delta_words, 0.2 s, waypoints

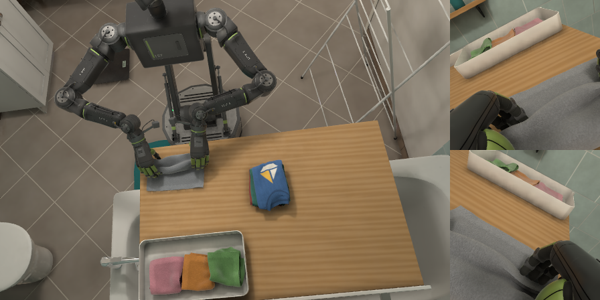R -439 1375 499, 24 97 -9, 12 -12 -99, 57, tips 15 10 125, 21 81 126, 4 82 126, -12 83 122, -27 78 109. L -283 1373 522, -22 97 -13, -11 11 99, 53, tips 15 -13 125, 21 -80 126, 4 -82 125, -12 -83 122, -27 -79 109. Base. Camera 2248, -10 92 38, 99 11 0

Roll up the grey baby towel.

R away 2 tipaway 0 close 15t500509500i500495500m500491500r500492500l500496500 L away 2 close 7t501492499i500505499m500504500r500505500l500501500 B500500500
